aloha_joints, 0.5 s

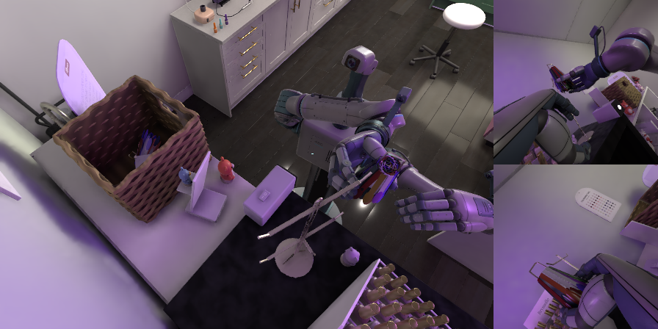R joints 148 -9 98 47 23 81 -48, 506 161 1699, 74 63 24, 63 -77 9, 45, tips 16 14 122, 21 75 123, 4 74 123, -12 74 119, -28 75 107. L joints 125 63 123 73 -22 -89 15, 429 258 1561, 39 -67 -63, -40 49 -77, 50, tips 15 -15 122, 21 -80 123, 4 -80 123, -13 -81 119, -28 -82 106. Torso joints 835. Camera 769 135 2111, -38 -33 -86, -59 81 -5
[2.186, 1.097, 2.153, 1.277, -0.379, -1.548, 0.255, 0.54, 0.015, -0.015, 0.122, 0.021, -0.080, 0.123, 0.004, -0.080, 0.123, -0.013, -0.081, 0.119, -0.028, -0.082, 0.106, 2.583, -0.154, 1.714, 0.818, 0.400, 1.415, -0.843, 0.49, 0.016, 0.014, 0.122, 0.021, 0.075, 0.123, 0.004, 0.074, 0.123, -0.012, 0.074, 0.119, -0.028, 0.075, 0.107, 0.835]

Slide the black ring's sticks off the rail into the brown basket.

[2.187, 1.096, 2.153, 1.279, -0.381, -1.546, 0.256, 0.54, 0.015, -0.015, 0.122, 0.021, -0.080, 0.123, 0.005, -0.080, 0.123, -0.012, -0.081, 0.120, -0.028, -0.082, 0.107, 2.597, -0.020, 1.705, 0.966, 0.442, 1.467, -0.915, 0.33, 0.015, 0.030, 0.119, 0.021, 0.065, 0.122, 0.004, 0.070, 0.122, -0.012, 0.073, 0.119, -0.027, 0.073, 0.108, 0.835]
